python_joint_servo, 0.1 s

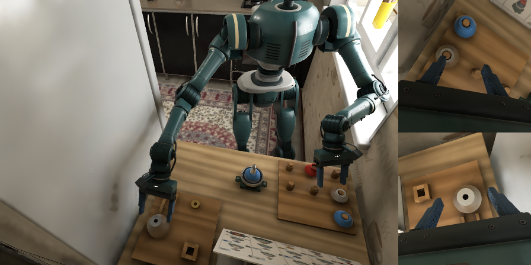R joints 52 40 -22 46 -143 58 7, 660 -557 100, 58 -22 -79, -35 -94 0, 88. L joints 59 15 -66 82 -149 83 58, 595 55 91, 52 2 -85, 2 -100 -1, 70. Torso joints 436. Base. Camera 987 -394 820, -68 0 -73, 6 100 -6
right.servo_j([0.914, 0.705, -0.380, 0.803, -2.498, 1.010, 0.129])
right.gripper.move(0.088)
left.servo_j([1.030, 0.269, -1.148, 1.438, -2.599, 1.451, 1.017])
left.gripper.move(0.070)
torso.move(0.436)
base.move(0.000, 0.000, 0.000)

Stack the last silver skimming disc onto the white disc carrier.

right.servo_j([0.914, 0.704, -0.380, 0.801, -2.498, 1.008, 0.129])
left.servo_j([1.057, 0.303, -1.181, 1.407, -2.597, 1.451, 1.123])
